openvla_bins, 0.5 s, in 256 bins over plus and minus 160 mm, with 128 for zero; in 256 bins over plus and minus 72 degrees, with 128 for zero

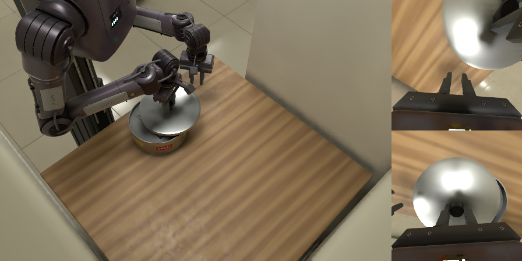R -91 -87 1299, -1 55 84, -46 74 -49, 31. L 4 -181 1362, 0 55 83, -98 -17 11, 24. Base. Camera 2016, 0 -55 -84

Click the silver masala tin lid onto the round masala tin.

99 146 120 128 128 128 0 128 128 128 128 128 128 55 128 128 128
